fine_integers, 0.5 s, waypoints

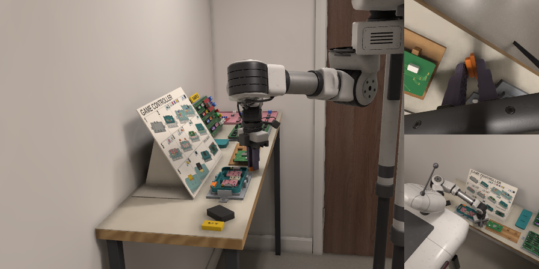R 541 -93 17, 0 0 -100, -71 70 0, 15. Base. Camera 328 1249 483, 27 -93 -25, -96 -26 -6
54109,-9278,1732,-12133,28946,25,1517,0,0,0

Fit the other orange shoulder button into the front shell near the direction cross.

54220,-9183,3634,-12125,28943,13,892,-16,5,0
